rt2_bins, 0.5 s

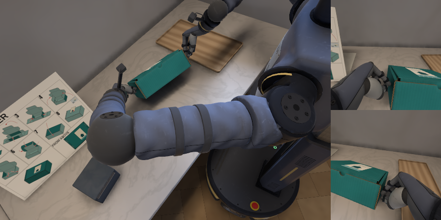R 463 -106 145, -1 48 -88, 90 -38 -21, 0, tips 14 39 123, 21 49 124, 4 50 124, -12 51 122, -27 53 109. L 576 154 133, -18 -65 -74, -98 4 20, 0, tips 9 -45 120, 20 -47 124, 6 -44 68, -10 -41 60, -22 -40 55. Base. Camera 115 508 811, 36 -40 -84, -86 -50 -13

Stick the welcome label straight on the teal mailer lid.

0 111 133 117 119 103 128 255 128 128 128 128 128 128 128 128 128 128 128 128 128 128 128 112 133 119 120 102 127 253 131 107 117 133 149 116 128 128 128 128 128 129 128 128 128 128 128 128
